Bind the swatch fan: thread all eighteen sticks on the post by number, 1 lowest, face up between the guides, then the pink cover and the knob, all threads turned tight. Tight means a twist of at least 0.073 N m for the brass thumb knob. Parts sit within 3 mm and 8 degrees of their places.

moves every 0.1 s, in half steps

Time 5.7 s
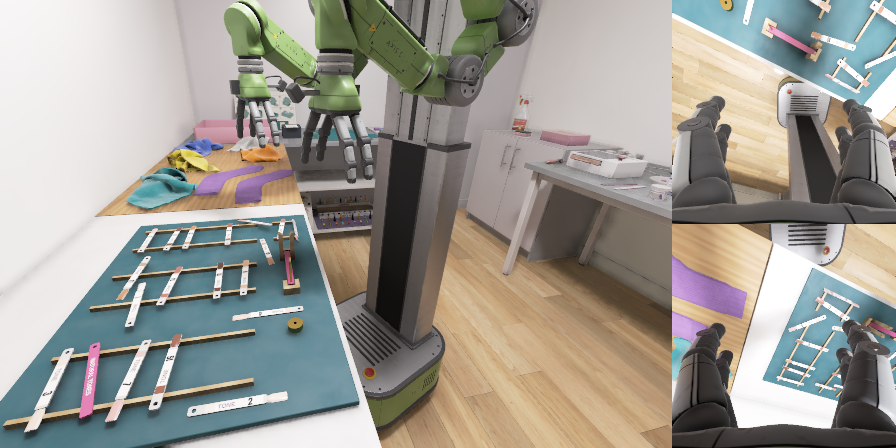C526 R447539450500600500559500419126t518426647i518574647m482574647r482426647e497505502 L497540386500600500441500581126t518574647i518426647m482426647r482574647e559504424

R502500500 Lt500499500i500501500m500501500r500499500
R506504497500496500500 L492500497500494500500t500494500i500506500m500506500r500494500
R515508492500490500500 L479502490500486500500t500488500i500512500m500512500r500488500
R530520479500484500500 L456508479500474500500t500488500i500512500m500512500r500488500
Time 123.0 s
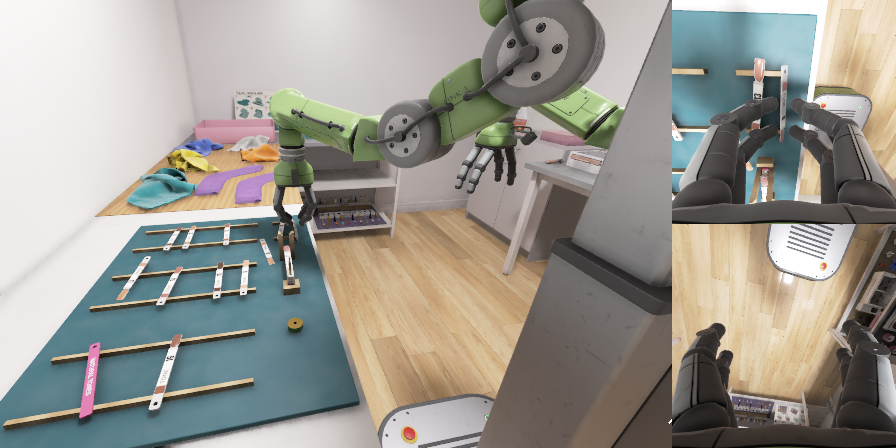C526 R594562432500600500411500454126t518426647i518574647m482574647r482426647e639523375 L474584420501600500598500521013t519515647i518486647m482485647r482514646e530522368

L502512498
L502508498
L500504498
hold
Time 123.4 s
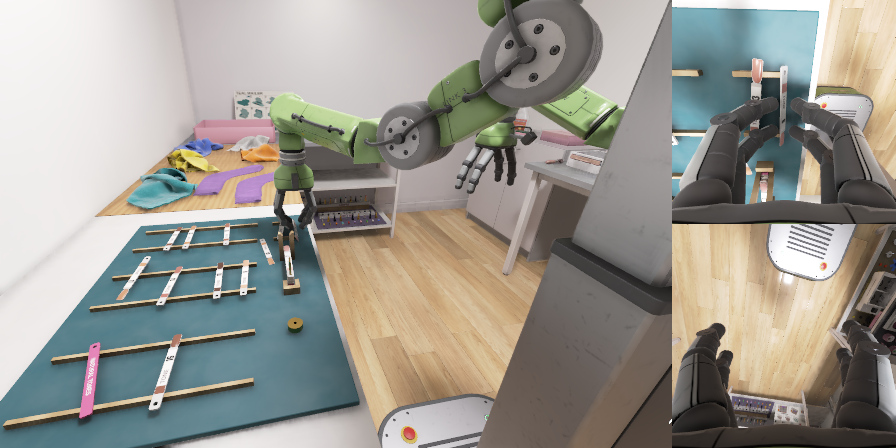C526 R594562432500600500411500454126t518426647i518574647m482574647r482426647e639523375 L474586420501600500598499521013t519515647i518486647m482485647r482514646e530522368

hold
hold
L500508496
L500516496
L500516496
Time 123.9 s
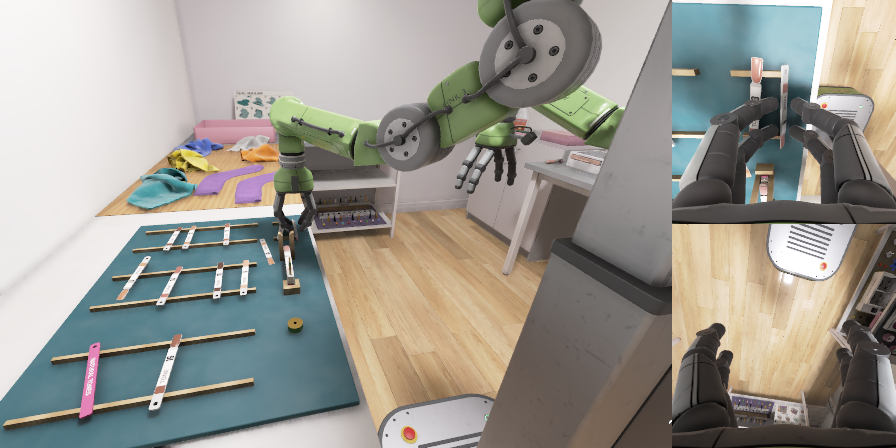C526 R594562432500600500411500454126t518426647i518574647m482574647r482426647e639523375 L474588420501600499598500521013t519515647i518486647m482485647r482514646e530523368

L500514498
hold
hold
hold
Lt500495500i500505500m500505500r500496500
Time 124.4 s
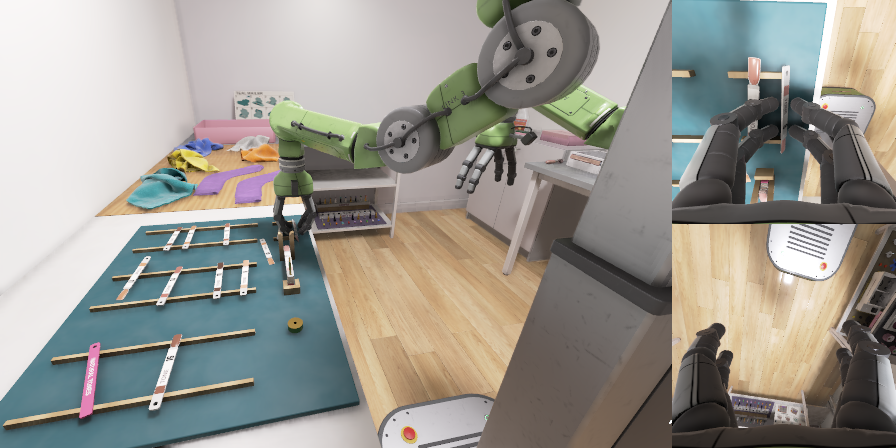C526 R594562432500600500411500454126t518426647i518574647m482574647r482426647e639523375 L474590420500600500598500521013t519515647i518486646m482486646r482514646e530524368

hold
Lt500495500r500495500
Lt500495500i500506500m500505500r500495500
Lt500495500m500505500r500495500
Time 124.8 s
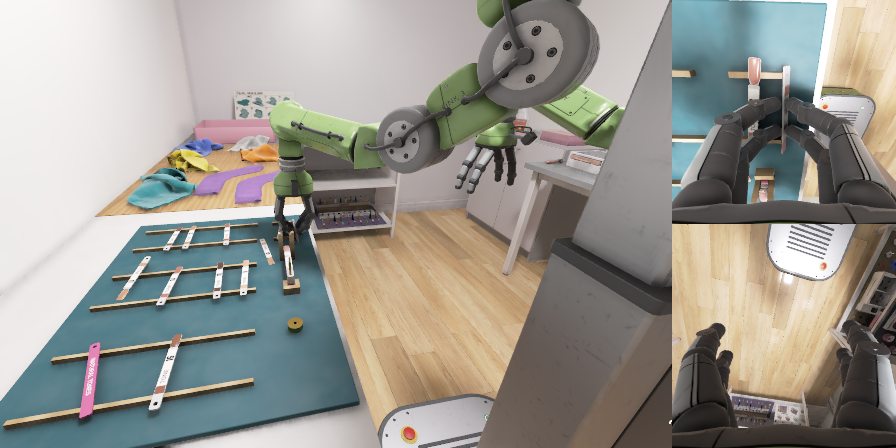C526 R594562432500600500411500454126t518426647i518574647m482574647r482426647e639523375 L473590420500600500598500521004t519509647i518489647m482490647r482509647e530524368

L502502498t500495500i500506500m500505500r500495500
Lt500499499i500503498m500502499r500498499
Lt500495497i500510496m500508496r500492496
Lt500490494i500516492m500515492r500485492
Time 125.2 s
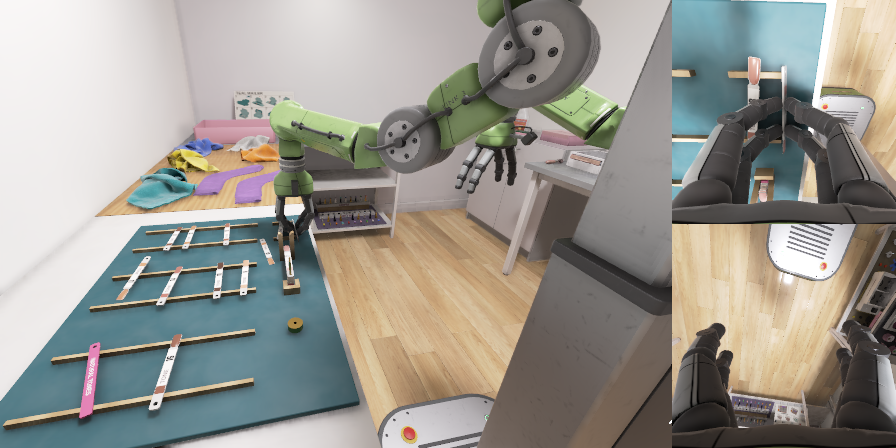C526 R594562432500600500411500454126t518426647i518574647m482574647r482426647e639523375 L474590420500600500598500521000t519507647i518491647m482493647r482508647e530524368

Lt500487494i500518491m500518491r500482491
Lt500488494m500517492
Li500516492m500516492
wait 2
L506498499
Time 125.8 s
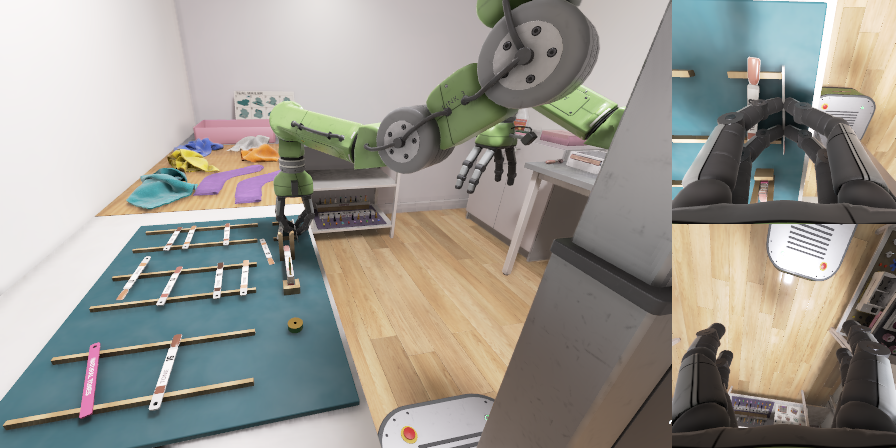C526 R594562432500600500411500454126t518426647i518574647m482574647r482426647e639523375 L474590420500600500598500521000t519506646i518493646m482494646r482507646e530524368

L510496501
L512494501
L514496501
L516500502
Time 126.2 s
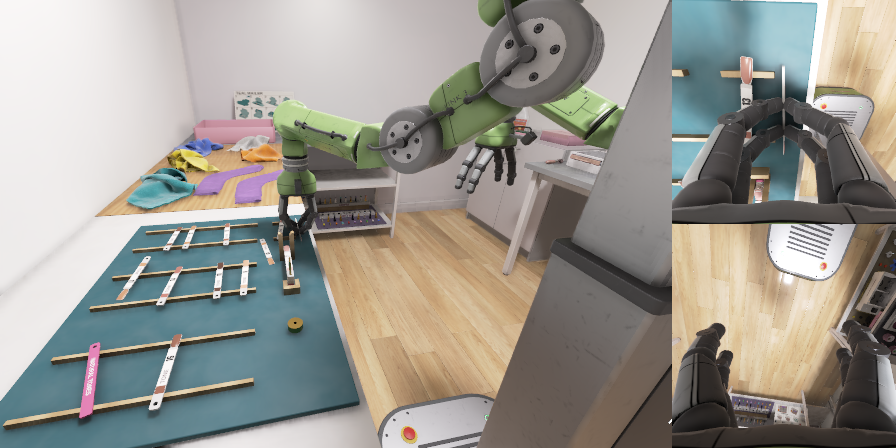C526 R594562432500600500411500454126t518426647i518574647m482574647r482426647e639523375 L476589420500600500598500521000t519506646i518493646m482494646r482507646e531524367

L512502501
L506500501
hold
hold
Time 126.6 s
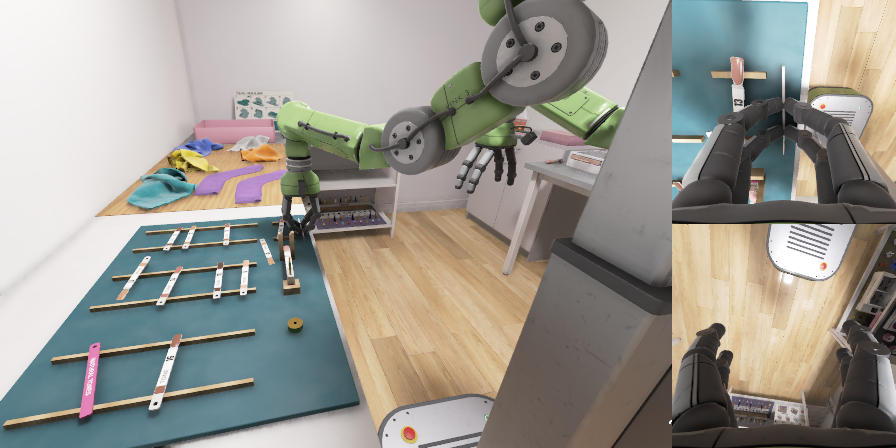C526 R594562432500600500411500454126t518426647i518574647m482574647r482426647e639523375 L477590421500600500598500521000t519506646i518493646m482494646r482507646e531524367

L498498498t500492496i500512494m500512494r500487493
L494498497t500497499i500504498m500504498r500495498
L492498497t500501500i500499500m500499500r500501500
L494498495t500501500i500499500m500499500
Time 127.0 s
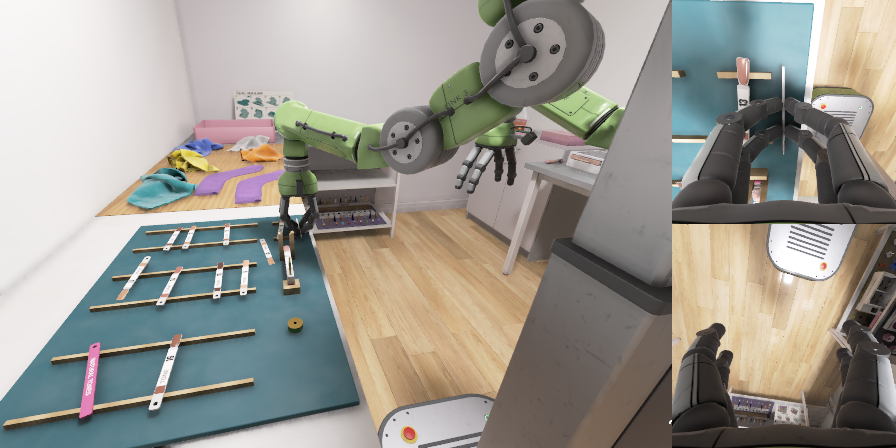C526 R594562432500600500411500454126t518426647i518574647m482574647r482426647e639523375 L476590421501600500598500521000t519507646i518491646m482492646r482508646e531524367

Lt500502500i500499500m500499500r500502500
L500498498t500502500i500498500m500498500r500502500
Lt500503500i500497500m500497500r500503500
L500500498
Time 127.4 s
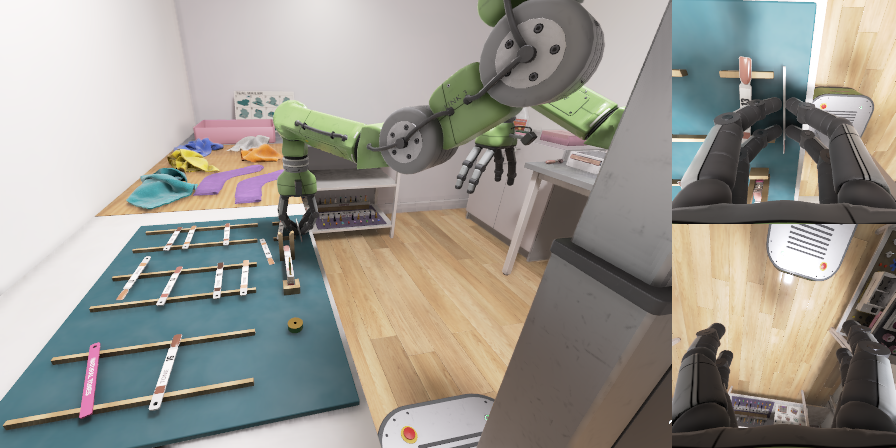C526 R594562432500600500411500454126t518426647i518574647m482574647r482426647e639523375 L476589420501600500598500521005t519510646i518489646m482490646r482511646e531524367

Lt500503500
Lm500498500r500501500
Lr500501500
Lt500497500i500502500m500502500r500498500
Lt500496500i500504500m500504500r500495500
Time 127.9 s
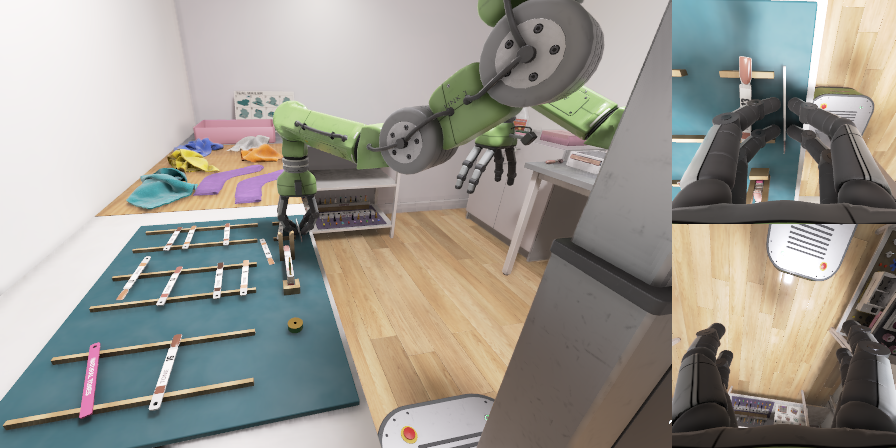C526 R594562432500600500411500454126t518426647i518574647m482574647r482426647e639523375 L476590420501600500598500521006t519511646i518489646m482489646r482511646e531524367

Lt500496500
Lt500496500i500504500m500504500r500495500
Lt500496500i500504500m500504500r500495500
L504498500t500499500i500501500m500501500r500499500
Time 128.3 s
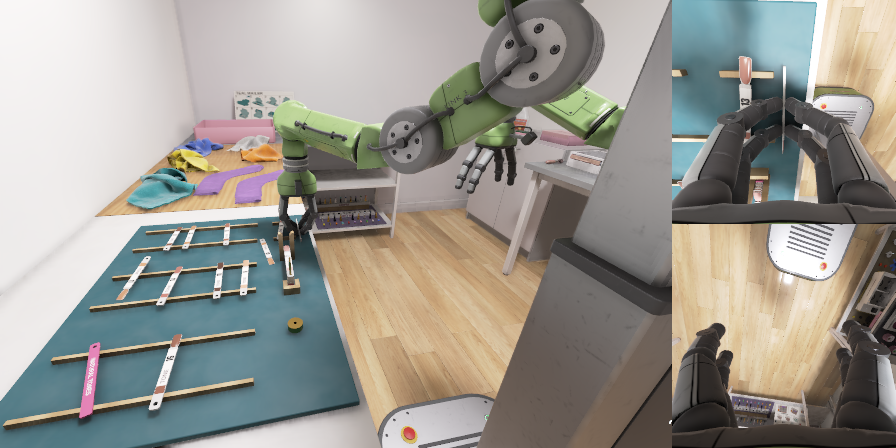C526 R594562432500600500411500454126t518426647i518574647m482574647r482426647e639523375 L476589420501600500598500521000t519507647i518491647m482492647r482508647e531524367

L508498501t500496497i500508496m500507496r500492496
L508500501t500491495i500515492m500514492r500486492
L508500499t500488493i500518490m500518490r500482490
Lt500489495i500516492m500517492
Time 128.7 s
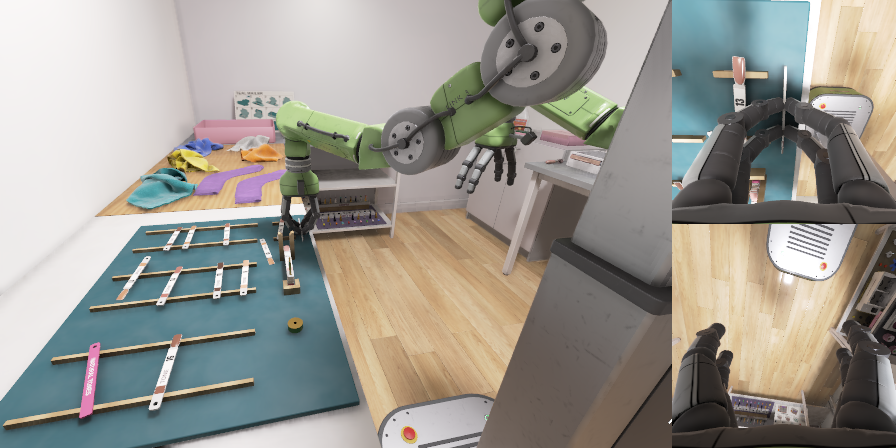C526 R594562432500600500411500454126t518426647i518574647m482574647r482426647e639523375 L477590421501600499598500521000t519506646i518493645m482493645r482506646e531524367

Lr500484492
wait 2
L502498500t500495497i500508496m500508496r500492496
Lt500500499i500501500m500501500r500499500
Lt500501500i500499500m500499500r500501500
Lt500501500i500498500m500498500r500501500
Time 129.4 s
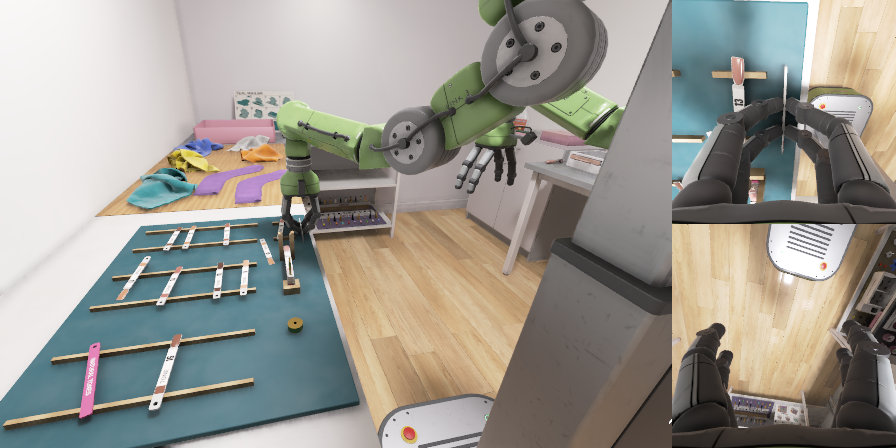C526 R594562432500600500411500454126t518426647i518574647m482574647r482426647e639523375 L477590421501600500598500521000t519508646i518492646m482492646r482508647e531524367

Lt500502500i500498500m500498500r500502500
Lt500502500i500498500m500498500
Lt500502500i500498500r500502500
Lt500502500m500498500r500503500
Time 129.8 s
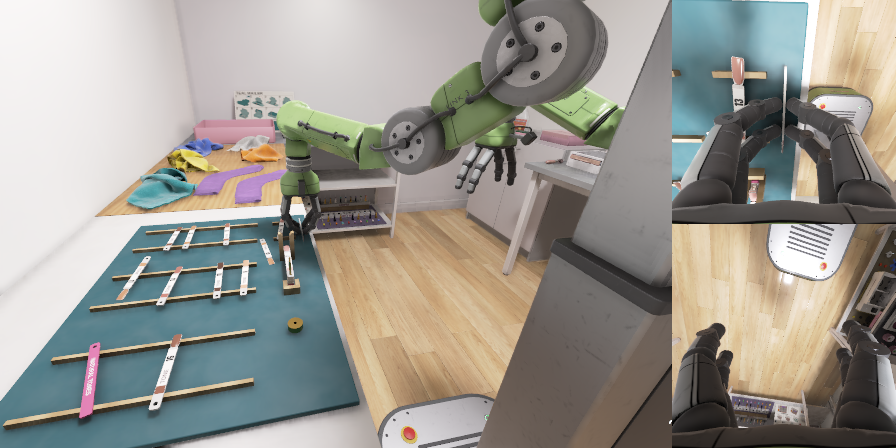C526 R594562432500600500411500454126t518426647i518574647m482574647r482426647e639523375 L477590421501600500598500521004t519510646i518490646m482490646r482510646e531524367

Li500498500
Lt500502500m500498500
Lr500502500
Lr500501500
hold
L498498498
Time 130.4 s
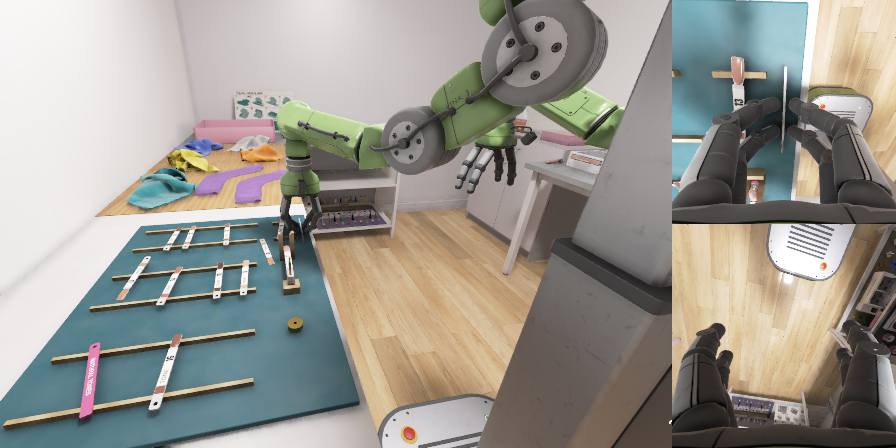C526 R594562432500600500411500454126t518426647i518574647m482574647r482426647e639523375 L477590421501600500598500521008t519512646i518488646m482488646r482512646e531524367

L496498498
L494498497
L494500497
L496500498
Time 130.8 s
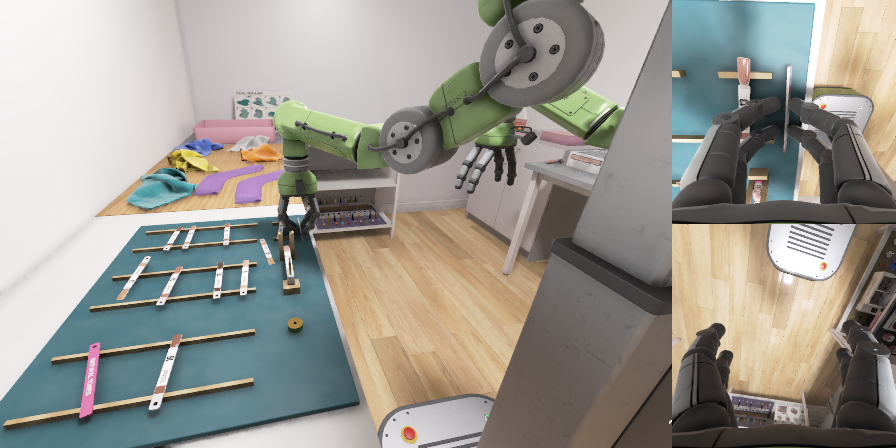C526 R594562432500600500411500454126t518426647i518574647m482574647r482426647e639523375 L476590420501600500598500521008t519512646i518488646m482487646r482512646e531524367

L498498498
L498498498
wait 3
L500500498
L500502498
hold
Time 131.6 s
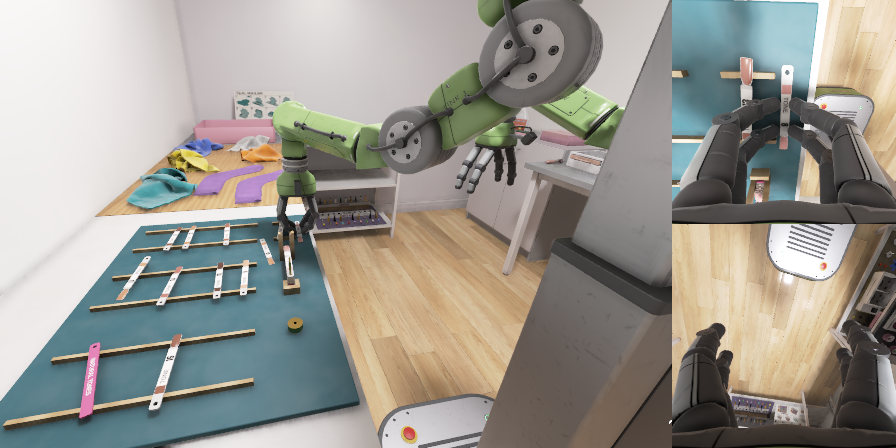C526 R594562432500600500411500454126t518426647i518574647m482574647r482426647e639523375 L475590420501600500598500521008t519512646i518488646m482487646r482513646e530524367

Lt500500501i500499501
hold
Lm500500501
Lt500498500i500502500m500502500r500498500
Lt500495500i500505500m500504500r500496500
Lm500505500r500495500
Lt500494500i500505500m500505500r500495500
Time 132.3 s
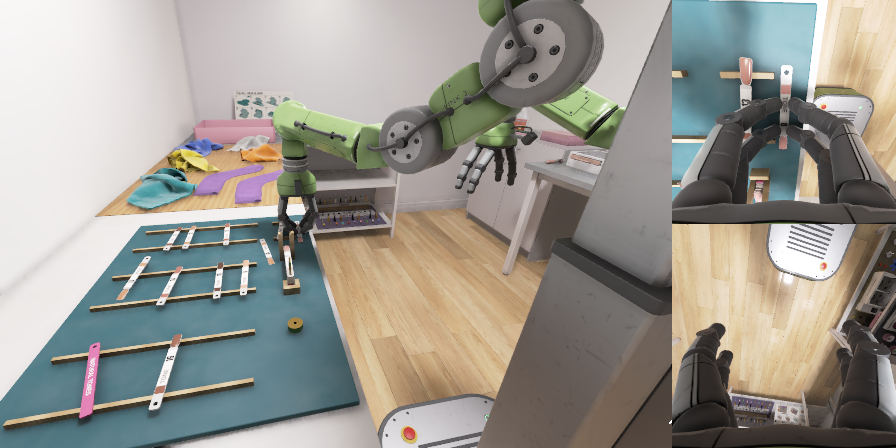C526 R594562432500600500411500454126t518426647i518574647m482574647r482426647e639523375 L475590420501600500598499521003t518510647i518491647m482490646r482510646e530524367

Lt500494499i500505500m500505500r500495500
Lt500498499i500502499m500502499r500499499
Lt500494497i500509496m500508496r500491496
Lt500490495i500515493m500514493r500485493
Lt500487494i500518491m500518491r500481491
